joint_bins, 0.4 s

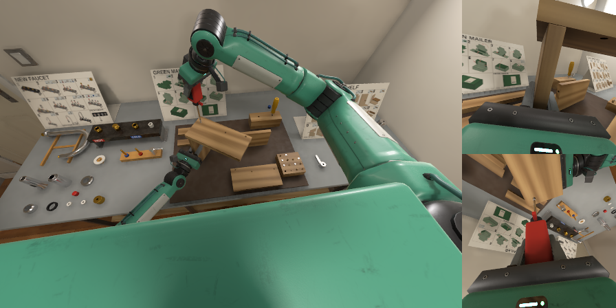R joints 75 17 -62 101 63 -89 29, 607 53 427, 35 36 -86, -72 70 0, 42. L joints 6 28 -42 98 50 14 153, 576 73 154, 81 -57 11, -57 -82 -4, 18. Torso joints 846. Base. Head -9 58. Camera 120 -10 762, 52 -8 -85, -15 -99 0

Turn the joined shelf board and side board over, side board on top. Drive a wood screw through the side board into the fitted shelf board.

127 128 128 128 128 128 128 74 128 128 128 128 128 128 128 0 128 128 128 128 128 128
